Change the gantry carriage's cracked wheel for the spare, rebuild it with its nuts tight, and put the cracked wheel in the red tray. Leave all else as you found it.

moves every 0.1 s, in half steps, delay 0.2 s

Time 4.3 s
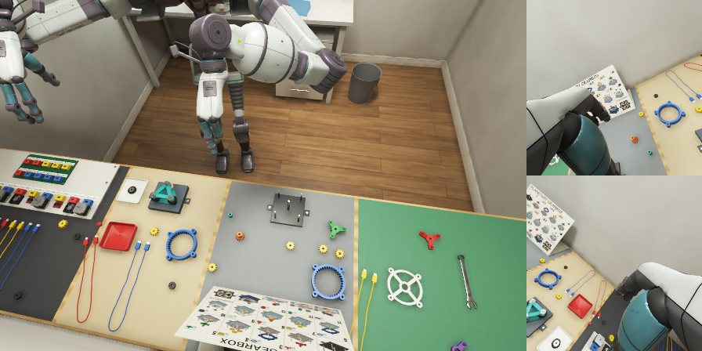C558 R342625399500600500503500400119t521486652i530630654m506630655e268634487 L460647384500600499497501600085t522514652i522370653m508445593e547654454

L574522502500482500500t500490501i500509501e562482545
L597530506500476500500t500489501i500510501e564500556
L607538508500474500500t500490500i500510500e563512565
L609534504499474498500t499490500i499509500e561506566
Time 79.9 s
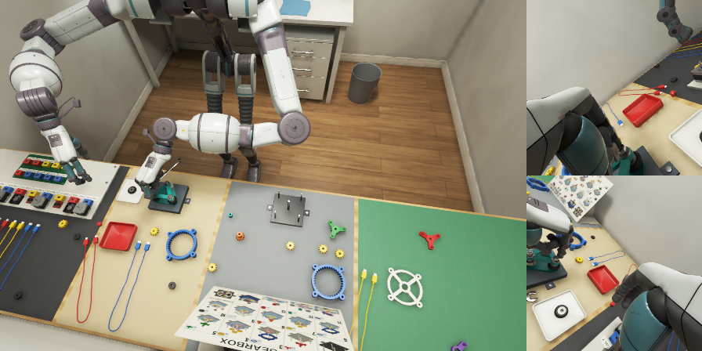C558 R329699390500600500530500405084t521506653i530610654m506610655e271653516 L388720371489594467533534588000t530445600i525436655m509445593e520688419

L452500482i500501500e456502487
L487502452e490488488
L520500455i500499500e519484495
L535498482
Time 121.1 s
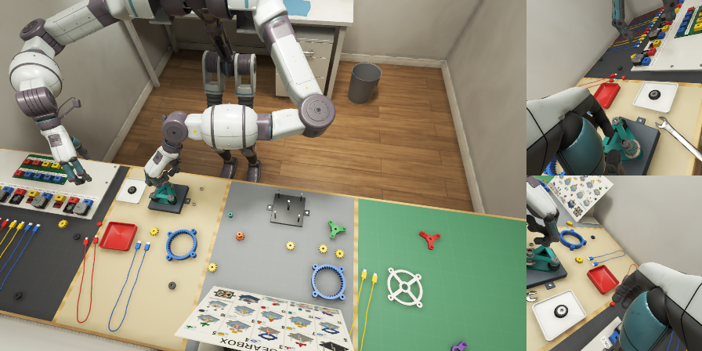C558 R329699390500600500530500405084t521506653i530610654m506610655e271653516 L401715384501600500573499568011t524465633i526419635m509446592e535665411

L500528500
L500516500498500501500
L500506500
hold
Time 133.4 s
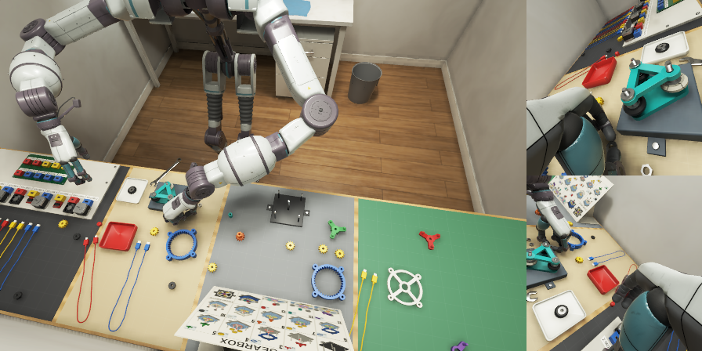C558 R329699390500600500530500405084t521506653i530610654m506610655e271653516 L413741356500600499591500542005t524461634i527427636m509444578e539666413

L500454500t500503500i499495500m500501505
L500428497t500506500i499492500m500500507
L498412501500498500500t500507499i499491499m500500507e510458490
L489412506500490500500m500500507e506460488
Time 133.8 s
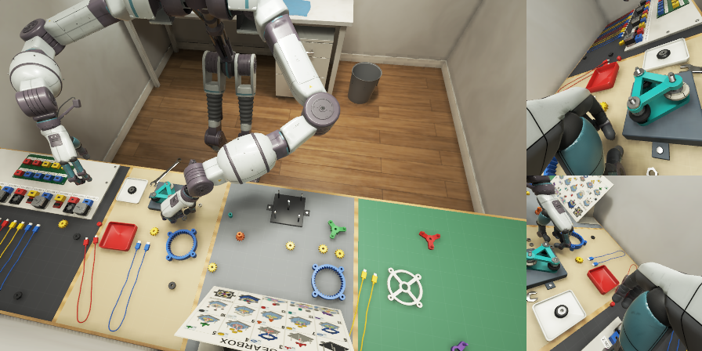C558 R329699390500600500530500405084t521506653i530610654m506610655e271653516 L413735356500600499591500541009t524464634i526423636m509445581e540664413

L476428515502482499500t500501500m500500506
L459462526502470499500m500501505
L446480531500458497500
L435496540500448497500m500500502
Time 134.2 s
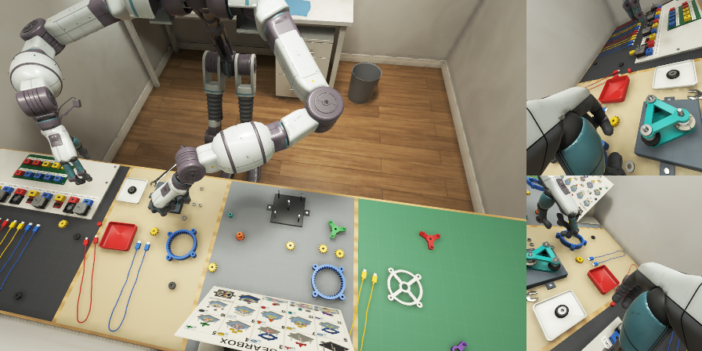C558 R329699390500600500530500405084t521506653i530610654m506610655e271653516 L410719358500600499587500549018t524469633i525416635m509445590e540657411

L427498544499444498500
L426498545499444498500
L430498544499446498500e408534485
L442502537499454498500e417526487
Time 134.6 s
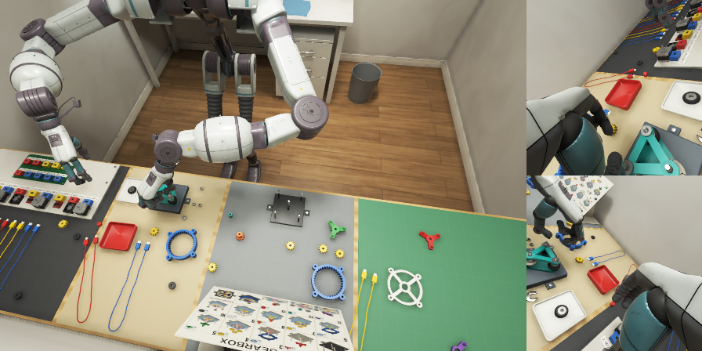C558 R329699390500600500530500405084t521506653i530610654m506610655e271653516 L397717366501600500563499577017t524468633i525416635m509445593e529663408

L457510527499466498500
L476528515499480498500
L489540506
L498540501
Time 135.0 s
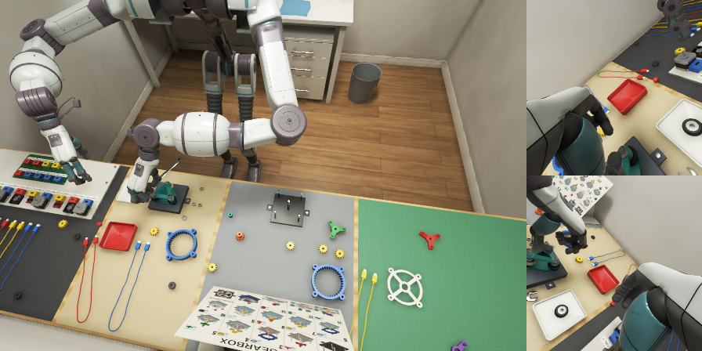C558 R329699390500600500530500405084t521506653i530610654m506610655e271653516 L386718373501600500538499592017t524468633i525416635m509445593e513669406

L501526502
L501514502
hold
hold
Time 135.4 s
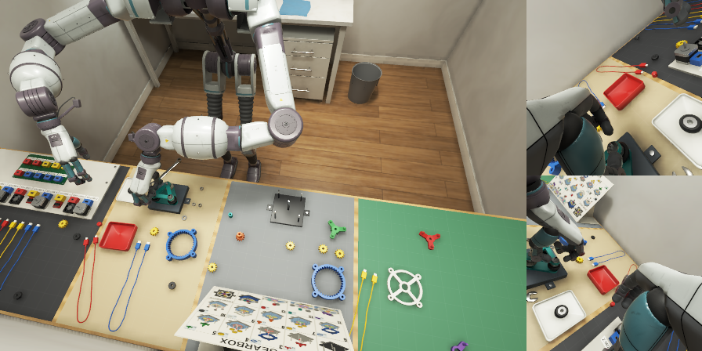C558 R329699390500600500530500405084t521506653i530610654m506610655e271653516 L386725373502600500537500593017t524468633i525416635m509445593e511674407

hold
Lt500496500i500503500
Lt500495500i501505500
hold
Li501505500
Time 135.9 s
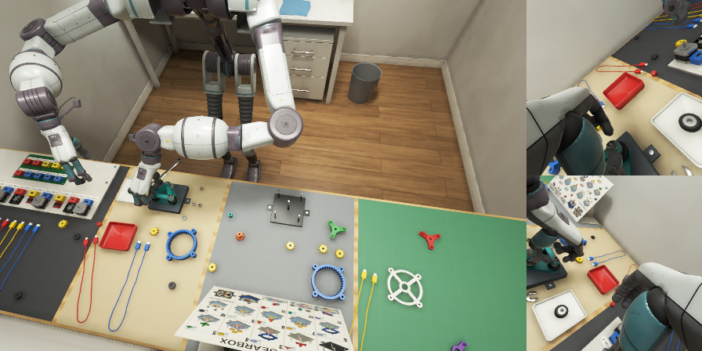C558 R329699390500600500530500405084t521506653i530610654m506610655e271653516 L386725373502600500537500593015t524466633i526417635m509445593e511674408

Lt500499500i500505501
Lt500499500
Lt500497500i501505500
Lt500497500i501506500
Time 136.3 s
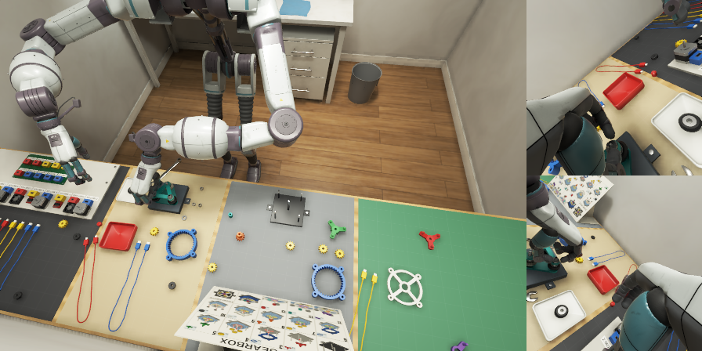C558 R329699390500600500530500405084t521506653i530610654m506610655e271653516 L386725373502600500537500593008t524463634i526424636m509445593e511674408

Lt500496500i501506500
Lt500500499i500501499
Lt500497498i500503498m500500499
Lt501495497i501505496m500501496
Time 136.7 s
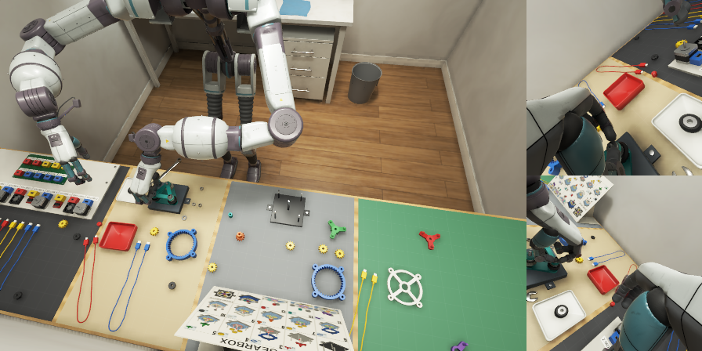C558 R329699390500600500530500405084t521506653i530610654m506610655e271653516 L386725373501600500537500593004t524461634i527428637m509445593e511674408

Lt500493497i501507496
Lm500500496
Lt501492497i502508496m500500496
Lm500500496
